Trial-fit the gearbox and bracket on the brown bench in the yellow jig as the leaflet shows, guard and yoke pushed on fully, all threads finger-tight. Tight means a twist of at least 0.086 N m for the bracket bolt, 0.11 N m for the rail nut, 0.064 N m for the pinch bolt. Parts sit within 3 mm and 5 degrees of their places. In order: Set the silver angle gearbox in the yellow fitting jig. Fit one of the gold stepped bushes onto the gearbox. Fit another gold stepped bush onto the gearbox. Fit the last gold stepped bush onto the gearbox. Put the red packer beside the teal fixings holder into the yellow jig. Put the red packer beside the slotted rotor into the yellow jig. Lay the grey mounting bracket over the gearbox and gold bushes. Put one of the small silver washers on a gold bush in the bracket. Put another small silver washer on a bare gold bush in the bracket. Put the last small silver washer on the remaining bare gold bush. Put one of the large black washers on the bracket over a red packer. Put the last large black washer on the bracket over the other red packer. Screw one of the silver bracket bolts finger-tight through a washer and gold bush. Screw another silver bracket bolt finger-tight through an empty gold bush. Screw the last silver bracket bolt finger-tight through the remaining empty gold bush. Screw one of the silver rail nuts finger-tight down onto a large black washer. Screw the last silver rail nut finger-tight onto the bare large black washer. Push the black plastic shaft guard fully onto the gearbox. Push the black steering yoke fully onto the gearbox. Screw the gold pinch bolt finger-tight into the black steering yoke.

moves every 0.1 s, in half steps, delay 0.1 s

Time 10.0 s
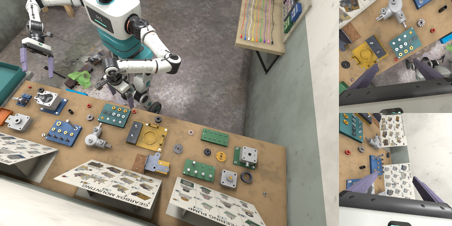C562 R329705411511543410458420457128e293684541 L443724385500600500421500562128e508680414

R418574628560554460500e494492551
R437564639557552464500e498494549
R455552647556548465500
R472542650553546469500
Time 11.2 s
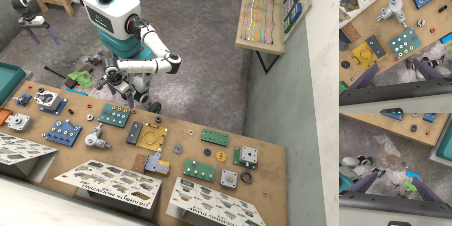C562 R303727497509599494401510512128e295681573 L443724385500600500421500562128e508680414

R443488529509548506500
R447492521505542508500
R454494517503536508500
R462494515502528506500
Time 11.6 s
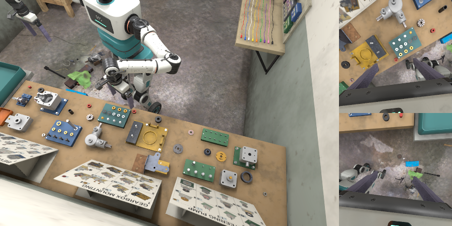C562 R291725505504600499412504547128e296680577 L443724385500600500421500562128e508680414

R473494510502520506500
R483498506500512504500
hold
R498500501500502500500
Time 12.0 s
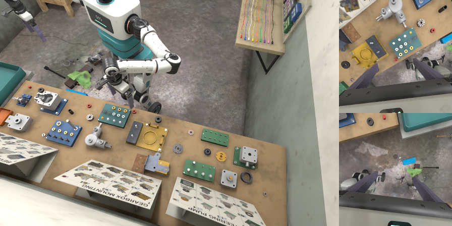C562 R285724508500600500421500561128e297680578 L443724385500600500421500562128e508680414

hold
hold
hold
B500500504
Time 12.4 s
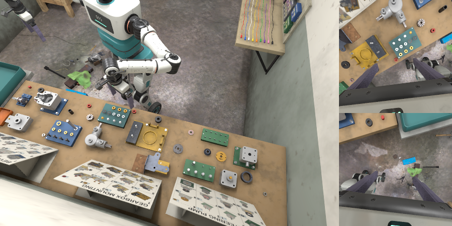C562 R285724508500600500421500562128e297680578 L443724385500600500421500562128e508680414

B500500511
L500500500 B500500520
B500500527
R501500497 L503500501500498500500 B500500534
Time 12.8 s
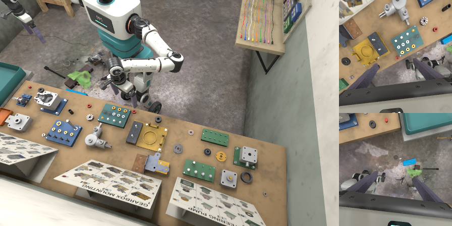C562 R286724502500600500419500558128e295680574 L449724386500600500419500558128e512680416

B500500540
B500500547
B500500553
B500500559
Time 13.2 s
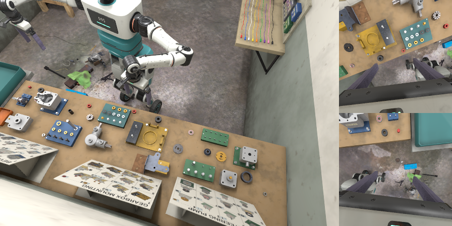C562 R290724484500600500412500547128e290680558 L467724390500600500411500547128e524680428

B500500564
R502500499 B500500569
B500500573
L503500501 B500500576
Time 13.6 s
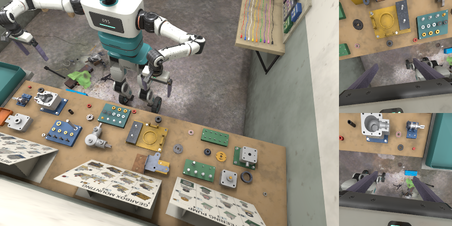C562 R301724457500600500404500528128e287680531 L493724401500600500404500528128e541680449

B500500578
B500500581
B500500582
B500500583
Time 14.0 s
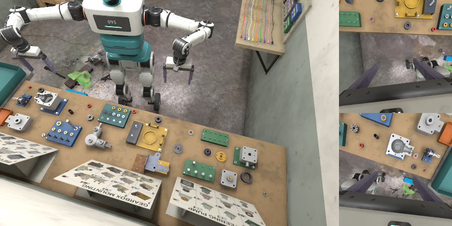C562 R322724429500600500400500504128e289680498 L521724421500600500400500504128e556681478

B500500583
B500500582
B500500580
B500500578
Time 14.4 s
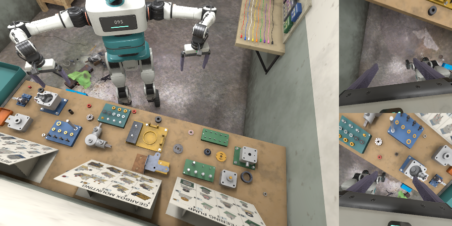C562 R349724406500600500402500479128e301680464 L544724449500600500402500479128e564681513

B500500576
B500500573
B500500568
B500500563
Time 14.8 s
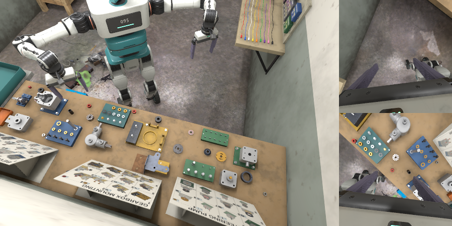C562 R378724392500600500409500458128e318680437 L559724478500600500410500457128e563681545

L499500498 B500500558
B500500553
B500500546
B500500539
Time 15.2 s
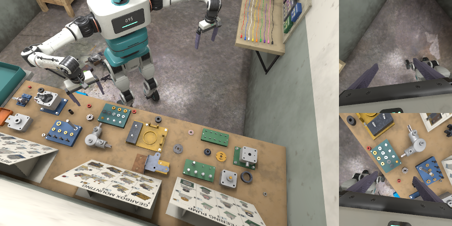C562 R401724386500600500418500443128e336680419 L565724501500600500418500442128e557681570

R497500499 L499500498 B500500533
B500500526
B500500518
R497500499 L499500498 B500500510
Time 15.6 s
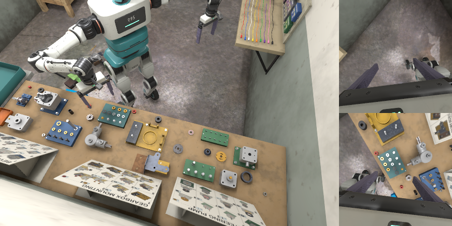C562 R414724384500600500424500435128e347680411 L566724514500600500424500435128e552681583

B501500505
B506500505
B514500510
B524500518
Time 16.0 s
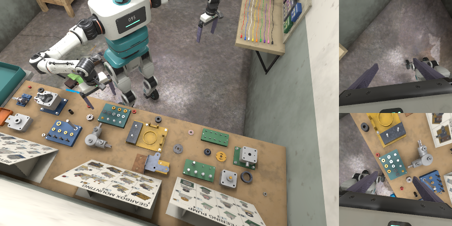C562 R417724383500600500425500434128e350680408 L567724516500600500425500433128e551681585

L503502498 B533501525
R504502500 L503502501 B541501531
R504500500 B548502536
B555502540
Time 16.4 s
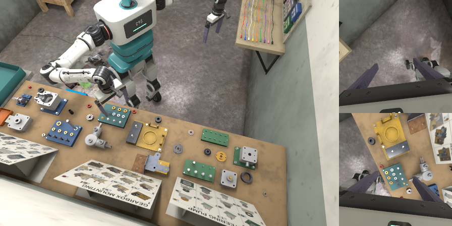C562 R440724372500600500431500428128e368680393 L578724516500600500431500428128e556681584

B560502544
B564503548
B566503550
B568503551
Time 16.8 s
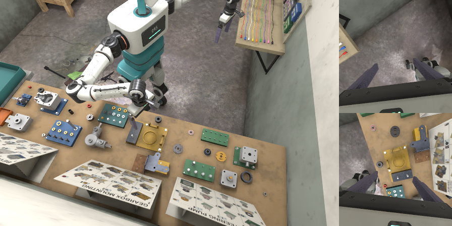C562 R480724356500600500441500419128e404680368 L597724518500600500442500419128e565681583

B568503552
B568504551
R501500502 B566504550
B563503547
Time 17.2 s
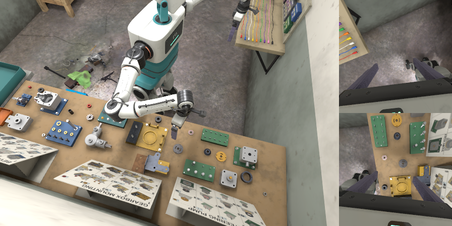C562 R528724346500600500455500411128e450680346 L618724524500600500455500411128e575681583

B558502544
B552502539
B545502535
B538501529
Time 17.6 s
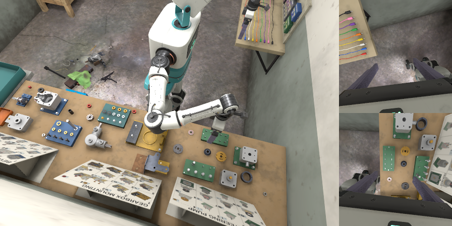C562 R568724343500600500467500406128e493680333 L634724532500600500467500406128e585681584

R497498499 B531500523
B522500516
R496500498 L499498498 B513500510
R496498500
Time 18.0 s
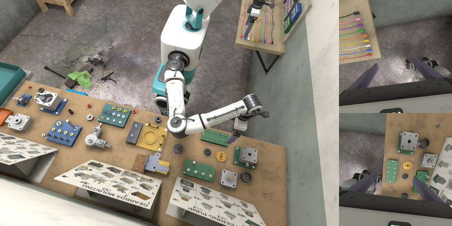C562 R587724343499600500473500404128e516680328 L641724536500600500473500404128e589681585

B501500496
B501500489
B503500483
B504500478
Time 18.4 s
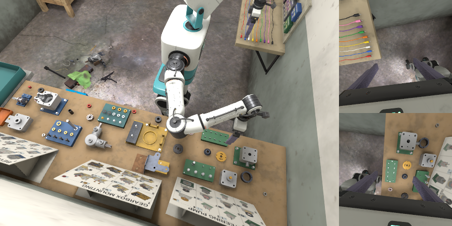C562 R585724342500600500471500404128e516680328 L643724533500600500471500404128e592681584

L502500499 B505500472
B506500466
R499500498 L501500497 B507500460
B508499454
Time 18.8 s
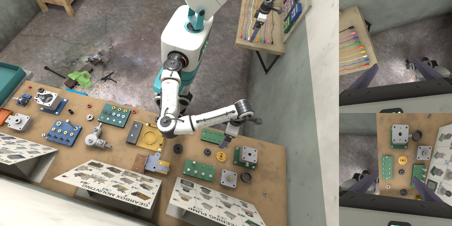C562 R576724336500600500462500407128e507680328 L651724521500600500463500407128e604681577

L499500498500502500500 B508499449
B509500444
R498500501 L500500500 B510500440
B511499436
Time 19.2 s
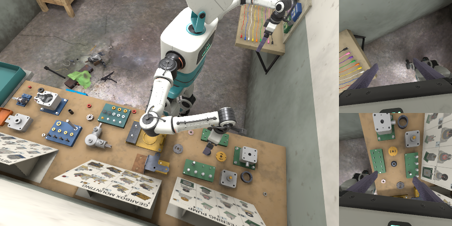C562 R557724327500600500448500415128e489680330 L661724497500600500448500415128e623681561

B511499432
R499502498 B512499428
B512499425
B513499422
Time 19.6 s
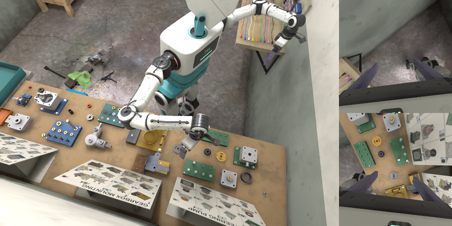C562 R531724320500600500431500428128e466680337 L669724464500600500431500428128e645681536

L499500498 B513499420
B513499418
R498500501 B513499417
B514499416
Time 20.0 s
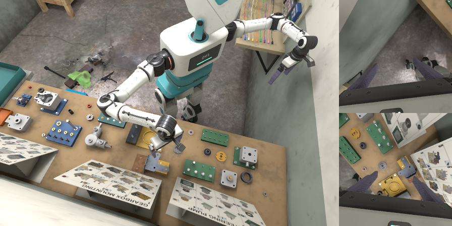C562 R500724319500600500415500447128e441680351 L669724425500600500415500447128e663681501

B514499415
B514499415
B514499416
B514499418
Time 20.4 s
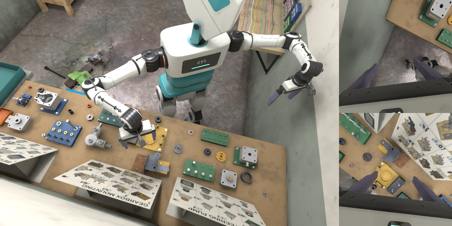C562 R468724326500600500405500470128e420680373 L659724385500600500404500471128e673681460

B513499419
B513499420
B513499423
B512499426
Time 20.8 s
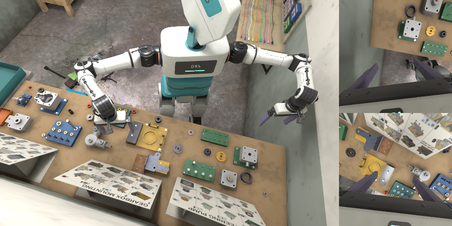C562 R441724340500600500400500494128e405680398 L640724351500600500400500495128e672681420

B511499429
B511500432
R500500500 B511500436
L502500499 B510499441
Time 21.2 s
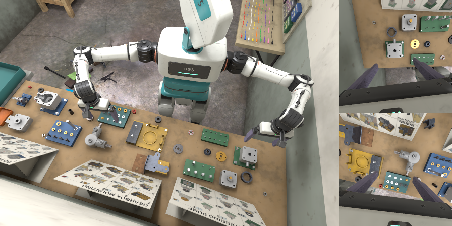C562 R420724358500600500401500516128e397680422 L618724325500600500401500516128e663681385

B509499446
R500500500 B508500451
B507500455
B506500461
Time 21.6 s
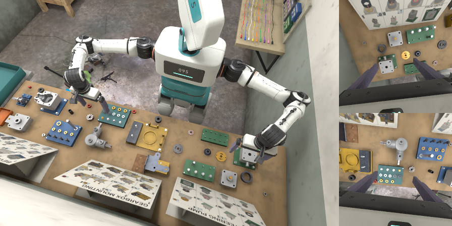C562 R408724373500600500405500532128e395680442 L597724310500600500405500532128e651681361

L501500502 B505500467
B505500473
B504500479
R501500497 B502500485
